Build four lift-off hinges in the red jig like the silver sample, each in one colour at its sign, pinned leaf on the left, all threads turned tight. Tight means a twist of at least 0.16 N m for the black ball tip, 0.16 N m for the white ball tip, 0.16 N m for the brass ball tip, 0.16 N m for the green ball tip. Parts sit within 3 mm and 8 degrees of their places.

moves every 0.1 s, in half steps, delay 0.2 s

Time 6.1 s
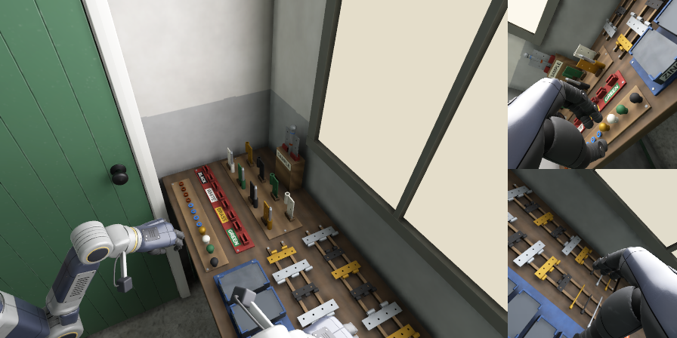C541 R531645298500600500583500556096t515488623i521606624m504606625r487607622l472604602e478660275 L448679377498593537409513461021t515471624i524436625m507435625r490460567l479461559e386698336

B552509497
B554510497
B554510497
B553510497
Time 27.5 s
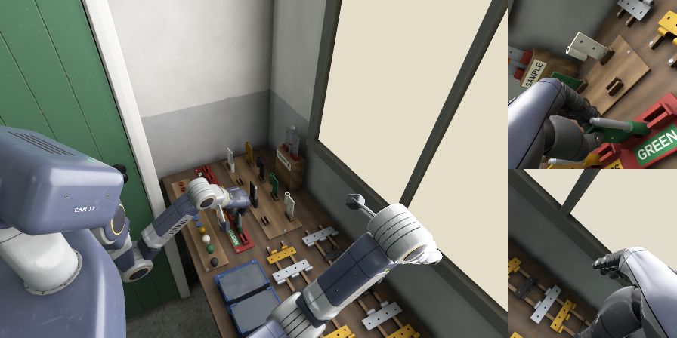C541 R577645338500600500584500554096t515488623i521606624m504606625r487607622l472604602e522660315 L489700422491595529410505458000t514461624i524447626m506447625r490457556l478458551e413700377

Lt501500500i500500501m500501500
Lt500501500i500498500m500499500
Lt500502500i500496500m500497500
Lt500503500i500497499m500496500
Lt500507499i501489499m500492500r500501502l500501501
Lt500508500i500489499m500492500r500504504l501503503
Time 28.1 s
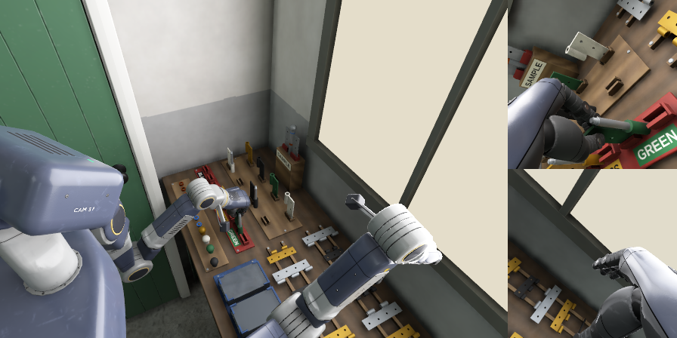C541 R577645338500600500584500554096t515488623i521606624m504606625r487607622l472604602e522660315 L489701422491595529410504457005t515464625i524445627m506444625r490457556l478458551e413700376

Lt500505500i500492499r500501505l501502505
Lr500501503
Lr500499504
L498498499l500499503
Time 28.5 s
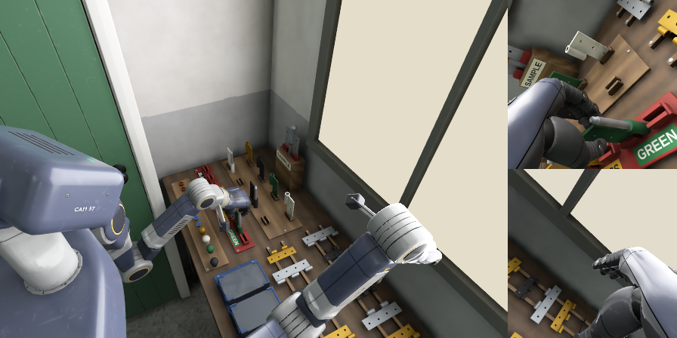C541 R577645338500600500584500554096t515488623i521606624m504606625r487607622l472604602e522660315 L489701422491595529410505457020t514471624i524435625m506436625r490459561l478461555e413700376

Lr500499503
Lr500500502l500500502
hold
Lr500501501l501500501
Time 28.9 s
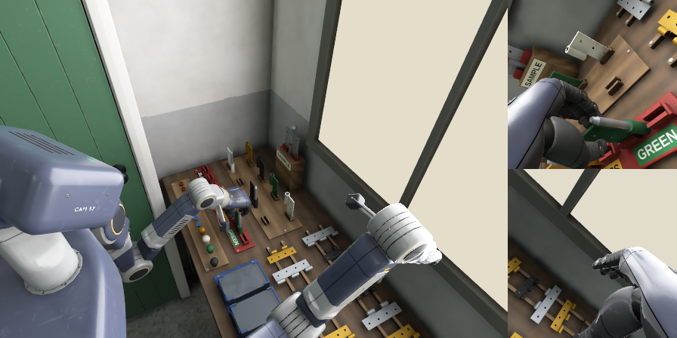C541 R577645338500600500584500554096t515488623i521606624m504606625r487607622l472604602e522660315 L489700422491595529410505458021t515471624i524435625m506436625r490459565l478460558e413700376

L498492499r500501501l501500501
L498480499
L500464503r500501501l500501501
L504448508
L512450527
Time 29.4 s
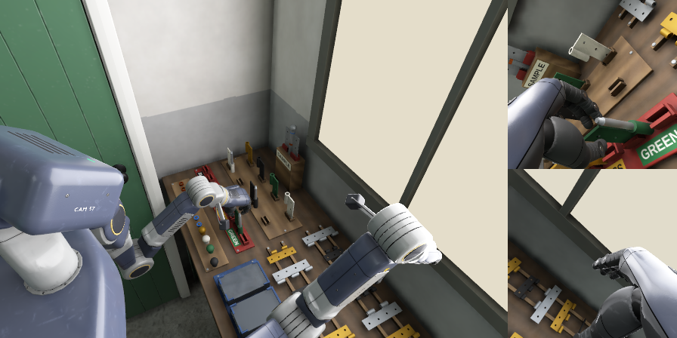C541 R577645338500600500584500554096t515488623i521606624m504606625r487607622l472604602e522660315 L489695423491595529410505458021t515471624i524435625m506436625r490460566l479461560e414698381

L523468553502502501500e517464573
L531486571503502502500e514464564
L534496584e516466552
L538500586504502501500e518468546
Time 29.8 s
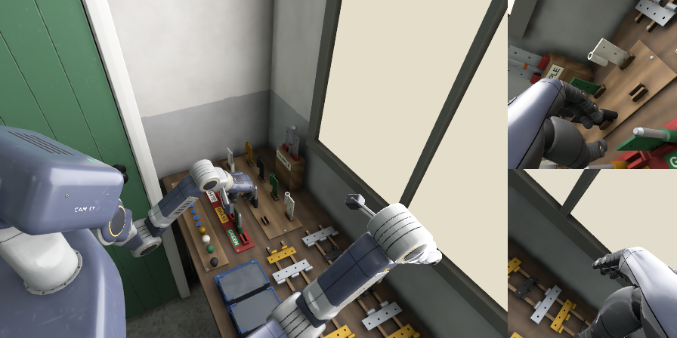C541 R577645338500600500584500554096t515488623i521606624m504606625r487607622l472604602e522660315 L494689433490595530409504458021t515471624i524435625m506436625r490460566l479461560e418691396

L536502582
L529502565
L519500544503500500500
L510500523
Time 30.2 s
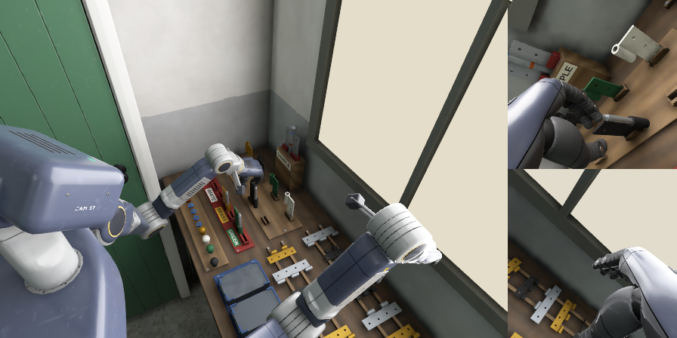C541 R577645339500600500584500554096t515488623i521606624m504606625r487607622l472604602e522660315 L501690451489594532409503459021t515471624i524435625m506436625r490460566l479461560e421684405

hold
hold
hold
hold
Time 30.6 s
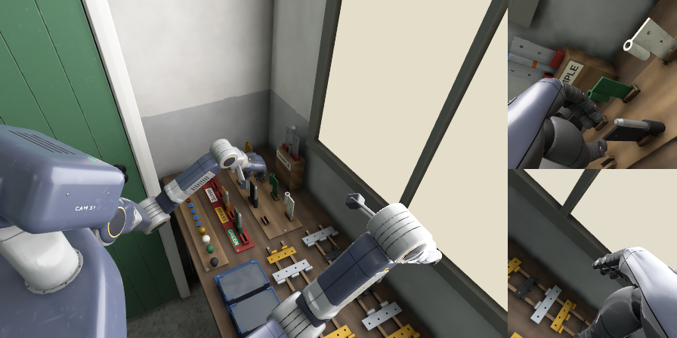C541 R577645338500600500584500554096t515488623i521606624m504606625r487607622l472604602e522660315 L503690454489594532409504459021t515471624i524435625m506436625r490460566l479461560e422683406

L500508497
L498520496501502498500
L498534496
L498542496
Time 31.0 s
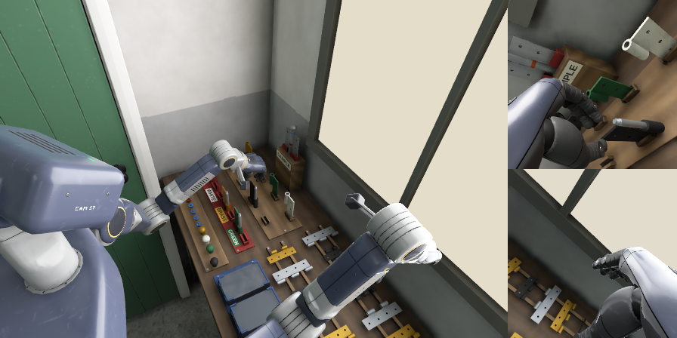C541 R577645338500600500584500554096t515488623i521606624m504606625r487607622l472604602e522660315 L503693454490594533409505460021t515471624i524435625m506436625r490460566l479461560e422684405

L500536497
L498524499
L498512499
hold
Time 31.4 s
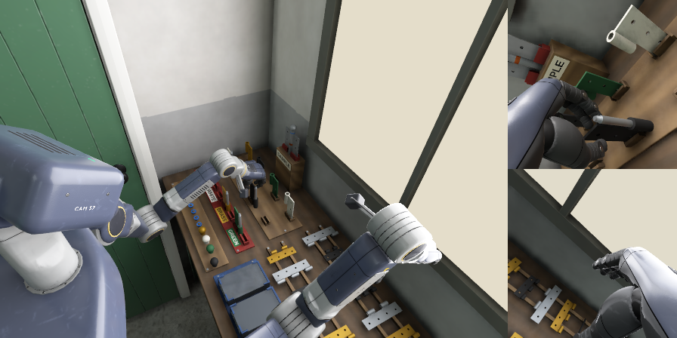C541 R577645338500600500584500554096t515488623i521606624m504606625r487607622l472604602e522660315 L503700454490594533408505460021t515471624i524435625m506436625r490460566l479461560e420688401

hold
Lt500496500i500503500m500503500
Lt500495500i500504500m500504500
Lt500495500i500504500m500504500
Lt500495500i500504500m500504500
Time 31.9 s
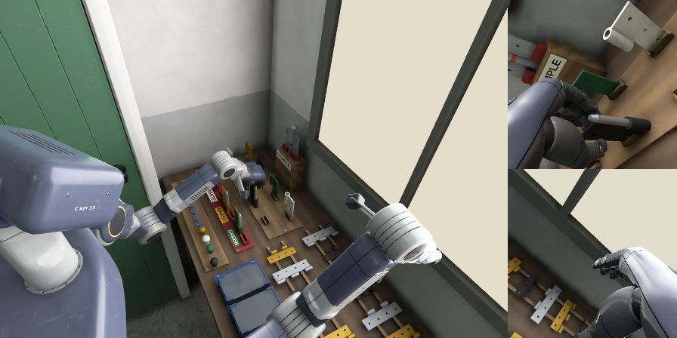C541 R577645338500600500584500554096t515488623i521606624m504606625r487607622l472604602e522660315 L503700454490594533408505460015t515468624i524438625m506438625r490460566l479461560e420688401

Lt500496500i500504500m500504500
Lt500496500i500504500m500504500
Lt500495500i500505500m500504500
Li500505500m500505500
